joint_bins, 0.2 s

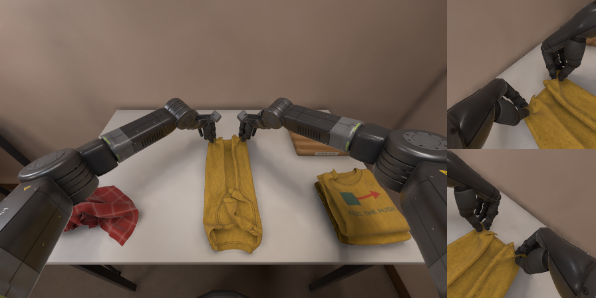R joints 85 25 -95 66 73 -39 38, 664 -76 842, -1 21 -98, 96 26 5, 0, tips 15 40 124, 22 52 126, 2 49 125, -13 47 122, -28 49 109. L joints 75 20 -76 65 59 -49 36, 661 44 842, -1 -21 -98, -97 26 -5, 0, tips 16 -36 125, 21 -51 126, 6 -52 126, -13 -47 122, -28 -49 109. Torso joints 259. Base. Head 0 42. Camera 112 0 1349, 69 0 -72, 0 -100 0

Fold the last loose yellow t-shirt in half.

129 130 128 133 124 128 133 0 128 128 128 128 128 128 128 128 128 128 128 128 128 128 128 129 129 128 130 128 127 129 0 128 128 128 128 128 128 128 128 128 128 128 128 128 128 128 128 128 128 128 128 128
